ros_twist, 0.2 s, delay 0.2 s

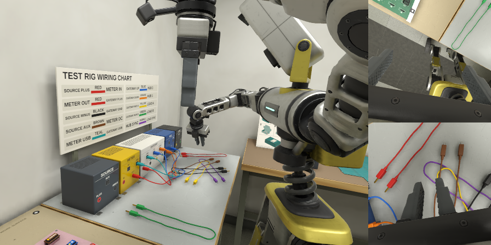R 293 -481 118, -21 -45 -87, -90 43 0, 20. L 343 242 423, 0 0 -100, 0 -100 0, 110. Base. Camera 329 635 453, 5 -98 -20, -100 -7 6

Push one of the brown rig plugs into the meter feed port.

right_twist: {linear: {x: -0.054, y: -0.029, z: -0.069}, angular: {x: 0.01, y: -0.01, z: -0.51}}
right_gripper: {position: 0.020}
left_twist: {linear: {x: 0.000, y: 0.000, z: 0.000}, angular: {x: 0.00, y: 0.00, z: 0.00}}
left_gripper: {position: 0.110}
cmd_vel: {linear: {x: 0.000, y: 0.000}, angular: {z: 0.00}}
